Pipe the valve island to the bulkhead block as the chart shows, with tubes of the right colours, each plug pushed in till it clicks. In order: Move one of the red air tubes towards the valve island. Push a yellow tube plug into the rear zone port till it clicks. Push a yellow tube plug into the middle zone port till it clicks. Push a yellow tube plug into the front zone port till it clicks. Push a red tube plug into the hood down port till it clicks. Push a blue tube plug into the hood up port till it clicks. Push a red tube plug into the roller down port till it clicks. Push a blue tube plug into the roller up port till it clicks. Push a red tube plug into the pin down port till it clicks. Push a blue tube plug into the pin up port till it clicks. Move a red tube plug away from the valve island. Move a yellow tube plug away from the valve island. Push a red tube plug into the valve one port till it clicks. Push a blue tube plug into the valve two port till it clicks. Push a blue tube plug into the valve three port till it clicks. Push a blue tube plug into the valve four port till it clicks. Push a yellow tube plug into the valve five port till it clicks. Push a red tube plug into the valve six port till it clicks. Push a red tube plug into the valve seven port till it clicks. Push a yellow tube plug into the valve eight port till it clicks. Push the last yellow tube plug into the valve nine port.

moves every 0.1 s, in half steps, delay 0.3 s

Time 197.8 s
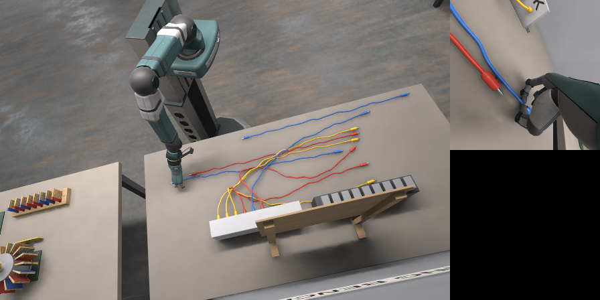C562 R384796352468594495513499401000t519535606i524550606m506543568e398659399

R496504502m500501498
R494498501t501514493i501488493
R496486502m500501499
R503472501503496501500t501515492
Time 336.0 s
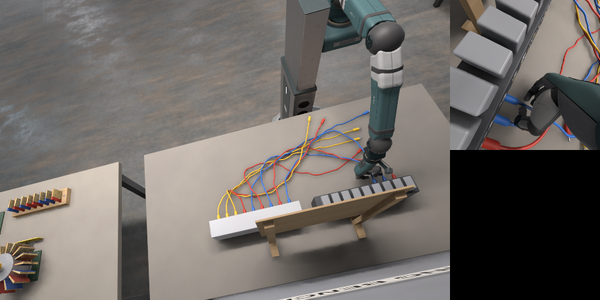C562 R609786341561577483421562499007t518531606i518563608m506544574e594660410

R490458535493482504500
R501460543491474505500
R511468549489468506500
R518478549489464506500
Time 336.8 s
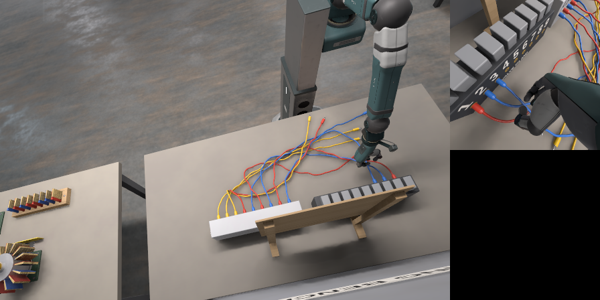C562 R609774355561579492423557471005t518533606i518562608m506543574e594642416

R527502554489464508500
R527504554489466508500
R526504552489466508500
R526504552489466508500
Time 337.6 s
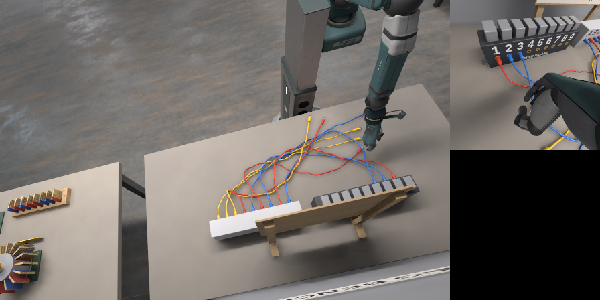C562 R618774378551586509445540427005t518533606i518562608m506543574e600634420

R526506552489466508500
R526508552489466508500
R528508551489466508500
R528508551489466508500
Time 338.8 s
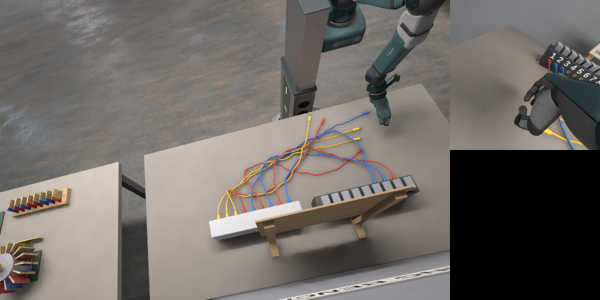C562 R633779411521597512511509401005t518533606i518562608m506543574e618638424

R516504530491478505500
R512504523495486503500
R509502516496490502500
hold
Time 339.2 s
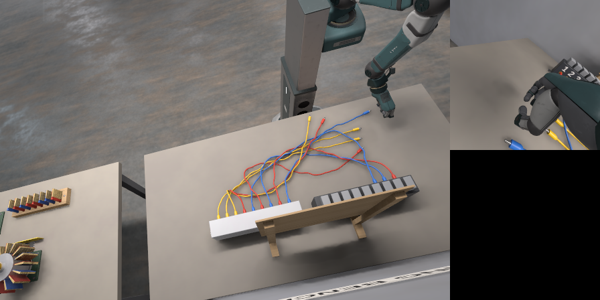C562 R636781419513599506533502405005t518533606i518562608m506543574e625642426

hold
hold
B495500500
B482500500
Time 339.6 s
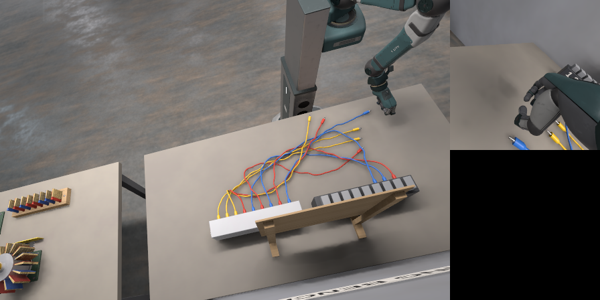C562 R638781422511599505538500408005t518533606i518562608m506543574e628643427

B466500500
B456500500
R496500500 B456500500
B464500500
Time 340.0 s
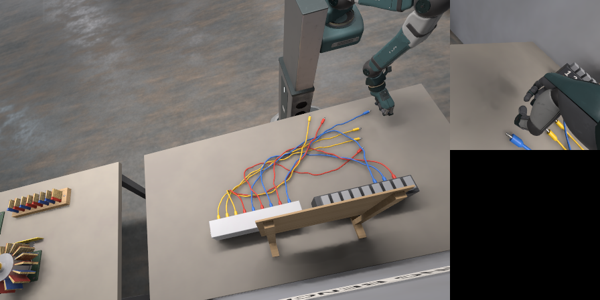C562 R634781421511599505538500408005t518533606i518562608m506543574e625643426

B479500500
hold
hold
hold
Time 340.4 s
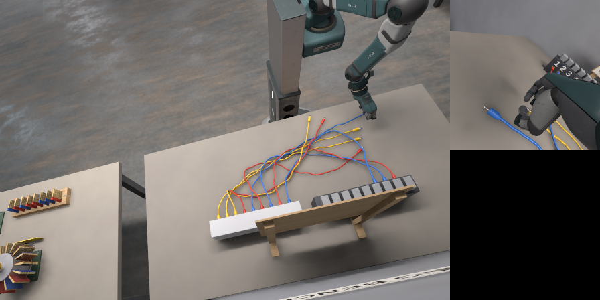C562 R616781418512599505538500408005t518533606i518562608m506543574e608644423

hold
R498500501
R503510510501500497500
R507522521
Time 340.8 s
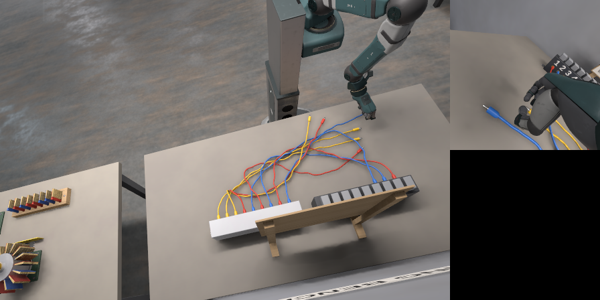C562 R616781418511599505538500408005t518533606i518562608m506543574e606644423

R509534529502500495500
R508540532503500494500
R507540526
R506536515501500497500
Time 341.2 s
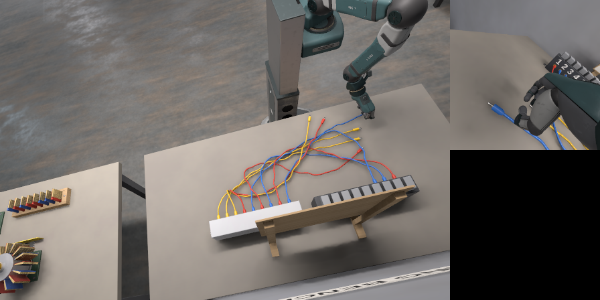C562 R617784421513599506538500408005t518533606i518562608m506543574e608647423

R502530508
R500526504
R501520502
R500514500
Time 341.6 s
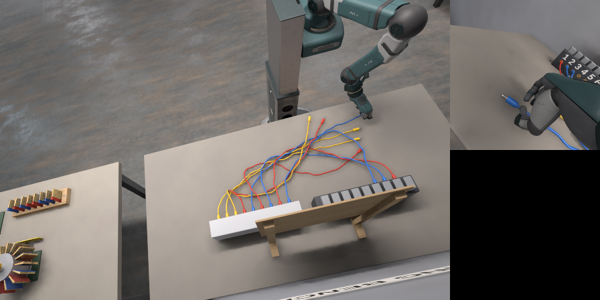C562 R618793425516598507538500408005t518533606i518562608m506543574e613657422

R500508500
R500506500
R500504500
hold
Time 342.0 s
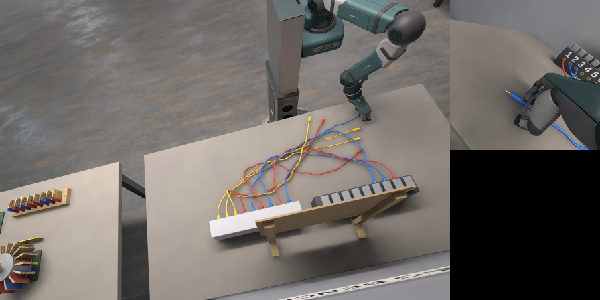C562 R618797426516598507538500408005t518533606i518562608m506543574e614663422

Rt500504500i501495500
hold
hold
Rt500502501i500496501
Ri500496501
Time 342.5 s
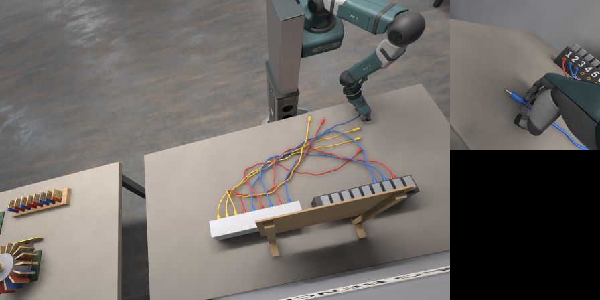C562 R618797426516598507538500408003t518534606i518560607m506543574e614663421

Rt500497501i500496501
Ri501495500
Ri501495499
Ri501495499
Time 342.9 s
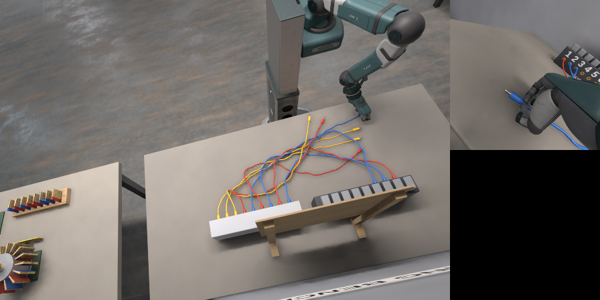C562 R618797425516598507538500408000t518536606i519555608m506543574e614663421

Ri500495499
hold
Rt500503500i500498499
Rt500506498i501495497m500500497
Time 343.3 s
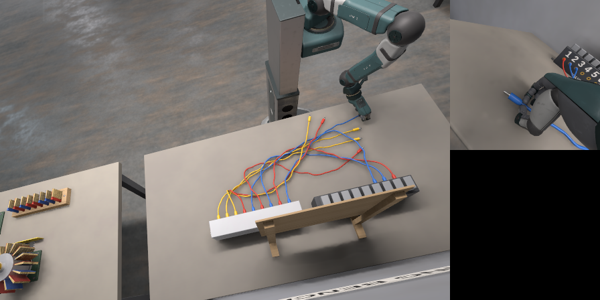C562 R618797425517598507538500408000t518534606i520552608m506543574e614663421

Rt501510496i502492495
Rt500510496m500500497
Rm500500497
Rm500500497
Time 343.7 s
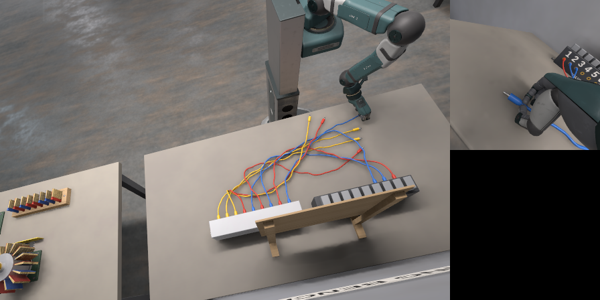C562 R618797426516598507538500408000t518534606i519551608m506543573e614663422

Ri502491495m500500497
Rm500500497
Rt501513493i503488492m500500497
Rt501515492i503487491m500500497
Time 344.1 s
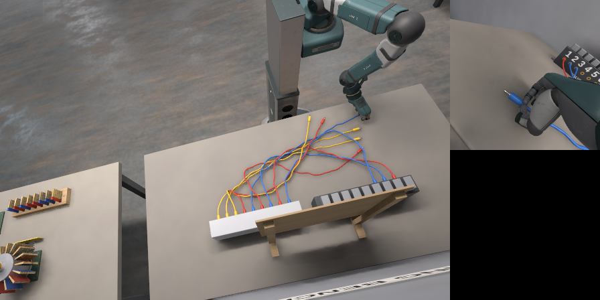C562 R618797426516598507538500408000t518535606i519551608m507544569e614663422

R500500500m500500497
R500494500i503487491
R501482497502502499500t501513493i503488492m500501498
R500472496504506498500t500509496i502492495m500501498
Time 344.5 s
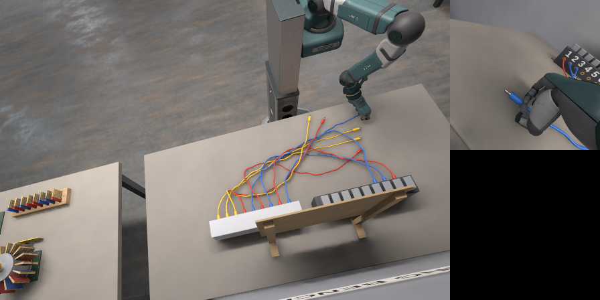C562 R618797426516598507538500408000t518535606i519551608m507544566e614663422

R496462489505510497500t500507497i501493496
R492454481508516498500m500501499
R492450473511522496500
R490452469515528494500
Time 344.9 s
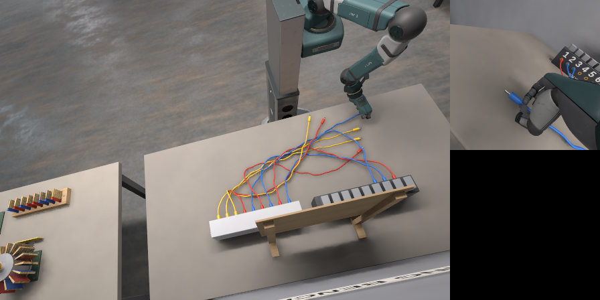C562 R618792425517598508536501407000t518535606i519551608m507545563e613659422

R487458464517532493500
R486464462515532494500
R485472460515530494500
R482478459515532494500
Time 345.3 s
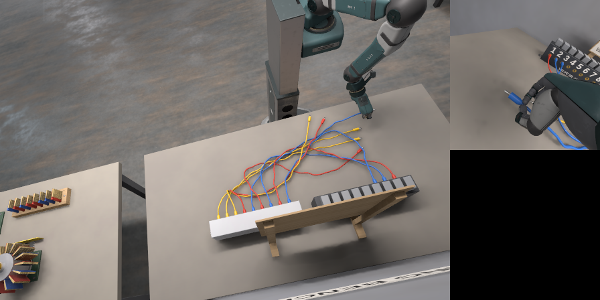C562 R617782419523596514519509402000t518535606i519551608m507545562e607645423

R482482459515532494500
R480486459513532495500
R477490458513532495500
R479492457512532493500
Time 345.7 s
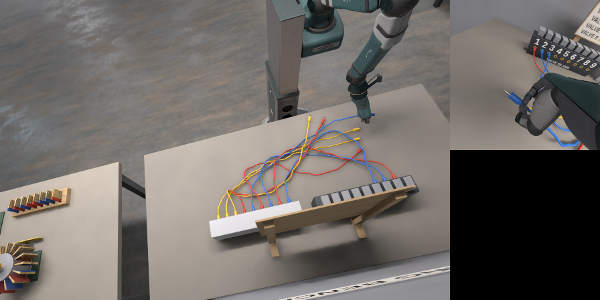C562 R614776411532593518496520402000t518535606i519551608m507545562e599636423

R479496457512532493500
R476496456512532493500
R475498454513534495500
R475500454513534495500
